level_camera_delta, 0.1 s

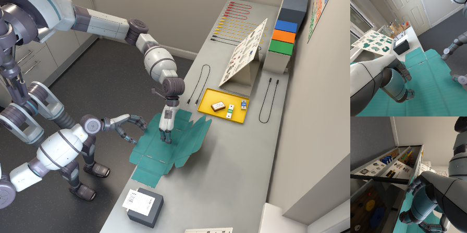R -203 1072 724, 75 59 -31, 39 -2 92, 69, tips 24 13 153, 30 103 155, 5 102 155. L -50 1035 691, 4 100 -3, 18 2 98, 30, tips 21 -33 153, 30 -83 155, 6 -83 154. Base. Camera 1878, -1 79 61, 100 1 0

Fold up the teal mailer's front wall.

R477523507498500499499t498501500i500501500m500500500 L502531499501510499499t500500500i500500500m500500500 B500500500
